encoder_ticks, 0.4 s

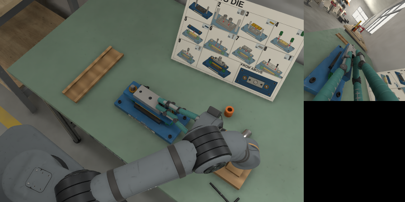R joints 76 -44 76 74 16 123 -108, 469 -89 127, 1 99 -10, 0 10 99, 15. Torso joints 783. Camera 111 -365 970, 36 32 -88, 61 -79 -4
2912,1551,2918,2891,2235,3453,822,15,783

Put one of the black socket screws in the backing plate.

2913,1550,2917,2894,2235,3452,821,31,783
